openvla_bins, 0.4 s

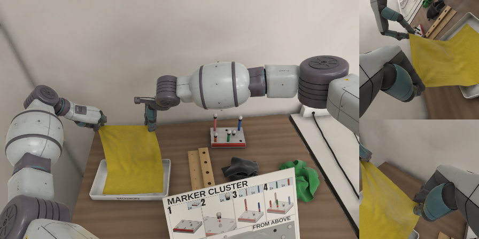R -119 28 1038, -16 83 53, -22 -56 80, 0, tips 21 50 153, 33 64 156, 6 60 155. L -344 33 1052, -1 42 91, -99 14 -8, 0, tips 13 -52 152, 27 -55 152, 6 -67 157. Base. Camera 931, -6 -74 -66

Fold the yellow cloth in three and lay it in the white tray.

126 143 110 128 128 128 0 128 128 128 128 128 128 128 128 128 127 144 109 128 128 128 0 128 128 128 128 128 128 128 128 128 128 128 128
